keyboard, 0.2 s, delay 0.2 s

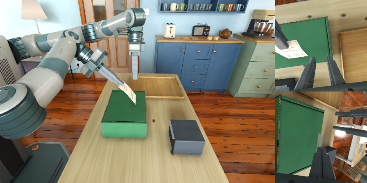R -75 300 595, 74 67 -2, 67 -74 -2, 0. L -9 299 683, 0 100 0, 3 0 100, 30. Base. Camera 497, 0 50 87, 100 -1 0

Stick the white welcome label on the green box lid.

R> d3 f9
